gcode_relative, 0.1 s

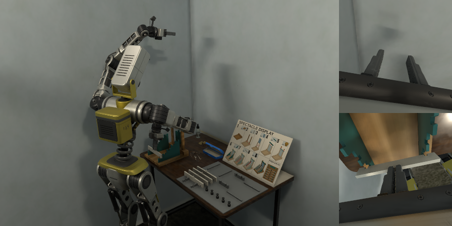R 335 45 97, -16 7 -99, -39 -92 -1, 5. L 539 -8 848, 90 -39 -17, -39 -92 0, 48. Base. Camera -1162 -1115 1018, 78 53 -33, 55 -84 -6

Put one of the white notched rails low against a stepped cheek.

T1 G91 G1 X0.1 Y-0.1 Z-2.2 A0.0 B0.0 C0.0 S0.5
